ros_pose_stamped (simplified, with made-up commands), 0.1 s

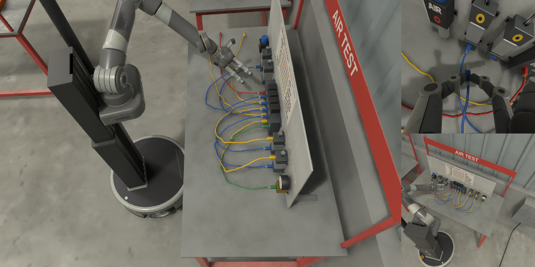R 693 175 101, 67 -7 -74, 11 -98 19, 6, tips 0 -16 175, 30 126 155, 0 13 178, -30 125 157. Base. Camera 343 -923 1368, 3 50 -87, 97 -21 -8
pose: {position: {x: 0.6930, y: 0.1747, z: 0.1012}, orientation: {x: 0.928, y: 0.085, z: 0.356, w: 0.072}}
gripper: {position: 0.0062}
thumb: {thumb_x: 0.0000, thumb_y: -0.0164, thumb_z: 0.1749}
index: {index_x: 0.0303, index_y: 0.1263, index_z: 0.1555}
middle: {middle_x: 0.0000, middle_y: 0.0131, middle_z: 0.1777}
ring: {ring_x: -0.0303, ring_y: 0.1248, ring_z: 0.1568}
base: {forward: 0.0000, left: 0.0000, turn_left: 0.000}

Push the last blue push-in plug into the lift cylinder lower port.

pose: {position: {x: 0.7121, y: 0.1433, z: 0.0995}, orientation: {x: 0.930, y: 0.017, z: 0.348, w: 0.112}}
gripper: {position: 0.0000}
thumb: {thumb_x: 0.0000, thumb_y: 0.0130, thumb_z: 0.1586}
index: {index_x: 0.0303, index_y: 0.1260, index_z: 0.1557}
middle: {middle_x: 0.0000, middle_y: -0.0314, middle_z: 0.1480}
ring: {ring_x: -0.0303, ring_y: 0.1277, ring_z: 0.1538}
